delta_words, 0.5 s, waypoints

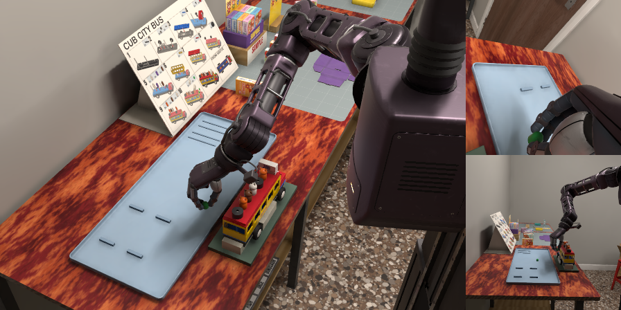R -57 861 823, 0 100 0, -99 0 -10, 7, tips 13 29 105, 20 50 106, 5 48 105, -8 35 50, -18 34 46. Base. Camera 987, 0 66 75, 100 0 0

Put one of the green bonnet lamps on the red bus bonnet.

R right 146 up 55 away 123 cw 27 close 7t501507498i499496499m500497499r500499501l500500500
